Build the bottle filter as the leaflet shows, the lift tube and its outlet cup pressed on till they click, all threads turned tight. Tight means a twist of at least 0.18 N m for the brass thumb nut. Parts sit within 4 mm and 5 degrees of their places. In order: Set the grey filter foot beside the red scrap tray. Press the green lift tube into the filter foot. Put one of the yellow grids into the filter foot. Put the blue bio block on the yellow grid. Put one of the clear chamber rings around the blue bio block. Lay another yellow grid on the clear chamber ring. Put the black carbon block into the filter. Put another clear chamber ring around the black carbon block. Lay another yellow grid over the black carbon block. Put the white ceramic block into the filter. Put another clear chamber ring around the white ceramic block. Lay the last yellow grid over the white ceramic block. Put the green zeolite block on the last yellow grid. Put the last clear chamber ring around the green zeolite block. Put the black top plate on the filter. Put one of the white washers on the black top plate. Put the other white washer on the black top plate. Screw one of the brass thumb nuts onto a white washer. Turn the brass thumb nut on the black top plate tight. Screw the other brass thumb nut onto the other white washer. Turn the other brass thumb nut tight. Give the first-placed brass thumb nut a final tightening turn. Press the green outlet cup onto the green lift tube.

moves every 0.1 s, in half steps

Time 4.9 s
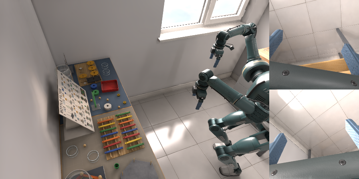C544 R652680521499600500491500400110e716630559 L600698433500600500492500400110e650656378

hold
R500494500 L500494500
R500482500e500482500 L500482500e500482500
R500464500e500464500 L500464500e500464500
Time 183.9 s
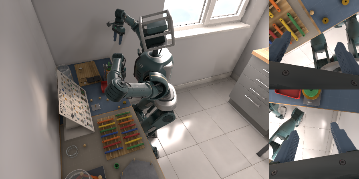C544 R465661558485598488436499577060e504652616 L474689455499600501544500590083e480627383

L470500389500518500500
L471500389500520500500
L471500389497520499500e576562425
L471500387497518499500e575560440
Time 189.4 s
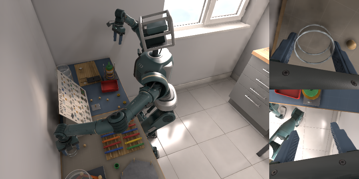C544 R465661558485598488436499577060e503652616 L409737366500600500586500551064e481664367

L501404502500498500500
L501394502
L501390502500496500500
L501390504
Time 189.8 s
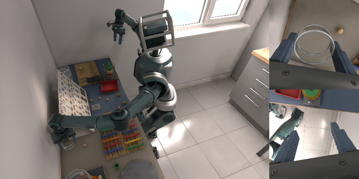C544 R465661558485598488436499577060e503652616 L409715366499600500585501553064e484657366

L502392506499496498500e497458510
L504394516499496498500e496456512
L511406539500490500500e503460507
L518426564500486500500
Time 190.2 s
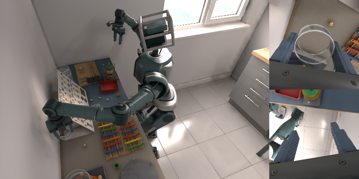C544 R465661558485598488436499577060e504652616 L410694370499600500582500557064e484648367

L525456587500484500500
L529482600500482500500
L533496605502480499500
L532500608502480499500
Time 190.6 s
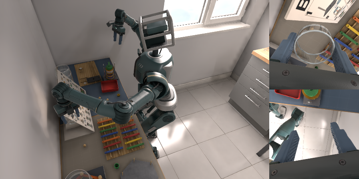C544 R465661558485598488436499577060e503652616 L416687390499600500575501567064e486645367

L532502608502480499500e495486509
L531506606502480499500e489480515
L529514596502480499500
L523524581500482500500
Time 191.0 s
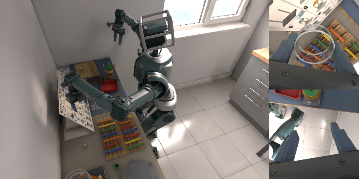C544 R465661558485598488436499577060e504652616 L422689411499600500564500577064e484642370

L517528554500486500500
L508526527502490499500
L503516507
hold
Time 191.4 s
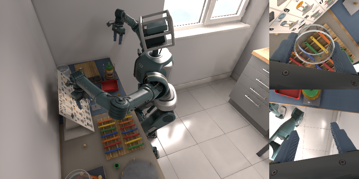C544 R465661558485598488436499577060e504652616 L425694419499600501558500581064e482643371

L500502500
hold
B500499499
B501495492
B501488478
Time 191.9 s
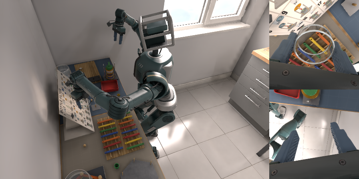C544 R465660560485598489437499578060e504652617 L423694421499600501559499580064e481643372

L499498503 B502480462
B502474449
B503470441
B503468438
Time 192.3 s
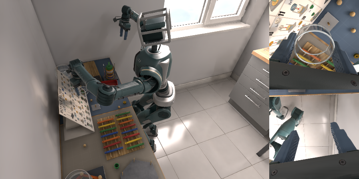C544 R477661582483598491450499586060e522652630 L414694451500600501571500570064e466643391

B502468440
B502471445
B502477456
B502485470
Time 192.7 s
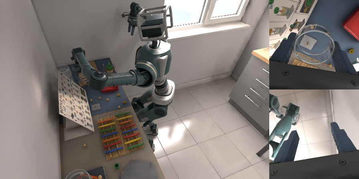C544 R491661602482598493463499593060e544652644 L410694482500600500581500559064e451643416

B501493486
hold
hold
hold
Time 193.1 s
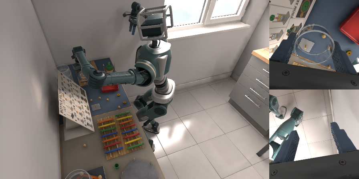C544 R492661603482598494464499593060e548652645 L410694484500600501581500558064e449643420

hold
hold
hold
L506500510500498500500
L515500522500494500500
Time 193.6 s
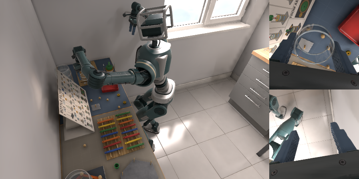C544 R492661603482598494464499593060e548652645 L410694485500600501581500559064e449643421

L529500542500490500500
L543500560500486500500
L554500578500482500500
L558500583500480500500
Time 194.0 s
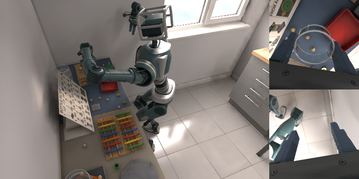C544 R492661603482598494464499593060e548652645 L420694499499600501574500568064e446640427

L560500586500478500500e485472560
L560500588502478499500e488468567
L560498588502478499500
L559498584500480500500
